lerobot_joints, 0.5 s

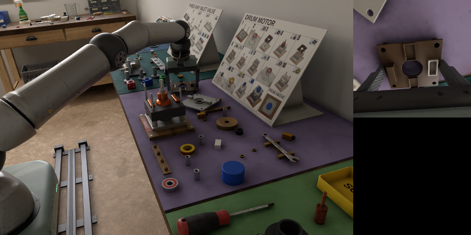R joints -33 68 18 32 -12 74 -35, 624 475 17, 4 14 -99, -97 24 0, 103. Torso joints 458. Camera 300 -566 442, 24 86 -46, 95 -30 -7
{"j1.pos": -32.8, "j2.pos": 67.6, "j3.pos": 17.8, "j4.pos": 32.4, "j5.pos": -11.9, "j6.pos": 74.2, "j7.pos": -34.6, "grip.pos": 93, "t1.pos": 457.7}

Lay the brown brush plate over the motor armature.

{"j1.pos": -27.7, "j2.pos": 52.0, "j3.pos": 19.5, "j4.pos": 48.9, "j5.pos": -10.2, "j6.pos": 74.2, "j7.pos": -36.4, "grip.pos": 84, "t1.pos": 457.7}
